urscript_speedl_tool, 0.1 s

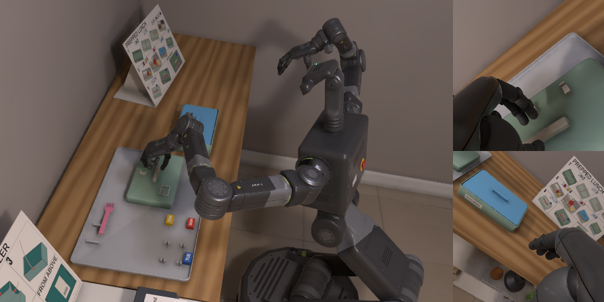R 396 1039 1811, 0 100 1, -99 0 11, 96, tips 15 -12 123, 21 106 124, 4 106 125, -13 107 122, -28 104 102. L -90 1243 1435, 1 100 0, 99 -1 -11, 26, tips 15 -26 125, 23 -67 125, 6 -67 125, -10 -40 66, -21 -39 60. Base. Camera 1321, 8 62 78, 99 -12 0

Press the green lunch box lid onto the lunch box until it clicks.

speedl(in_tool([-0.004, -0.002, 0.001, 0.00, 0.00, 0.00]), a=5) # right
rq_move(0) # right
set_thumb([0.000, 0.000, 0.000]) # right
set_index([0.000, 0.000, 0.000]) # right
set_middle([0.000, 0.000, 0.000]) # right
set_ring([0.000, 0.000, 0.000]) # right
set_little([0.000, 0.000, 0.000]) # right
speedl(in_tool([0.000, 0.000, 0.000, 0.00, 0.00, 0.00]), a=5) # left
rq_move(185) # left
set_thumb([0.000, 0.000, 0.000]) # left
set_index([0.000, 0.000, 0.000]) # left
set_middle([0.000, 0.000, 0.000]) # left
set_ring([0.000, 0.000, 0.000]) # left
set_little([0.000, 0.000, 0.000]) # left
set_base([0.000, 0.000, 0.00])
